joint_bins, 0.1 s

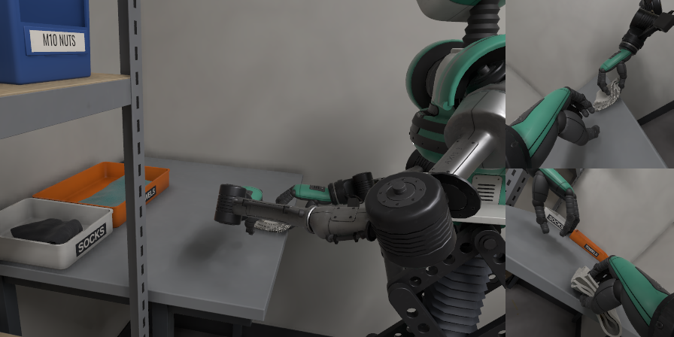R joints -5 28 -50 122 -51 -59 70, 392 -53 31, 53 0 -85, 85 3 53, 22, tips 15 26 124, 21 63 125, 4 63 126, -13 64 122, -28 66 109. L joints 47 50 -63 89 131 -52 -87, 451 84 71, 3 -50 -87, -3 87 -50, 25, tips 15 -27 124, 21 -67 125, 4 -67 125, -13 -68 121, -28 -70 110. Torso joints 309. Base. Camera 279 942 470, 20 -94 -29, -97 -22 5

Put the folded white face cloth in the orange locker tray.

128 128 128 128 128 128 128 36 128 129 128 128 127 128 128 126 128 128 127 128 128 127 128 128 128 128 128 128 128 128 68 128 128 128 128 128 128 128 128 128 128 128 128 128 128 128 128 128 128 128
